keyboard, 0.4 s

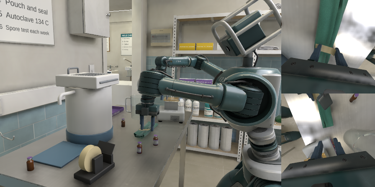R 101 228 1174, -9 99 -13, -93 -4 37, 36. L 37 351 1003, 0 100 1, 93 0 -36, 43. Base. Camera 379, 0 17 99, 100 -1 0

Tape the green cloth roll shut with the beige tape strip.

L> d11 s4 z28
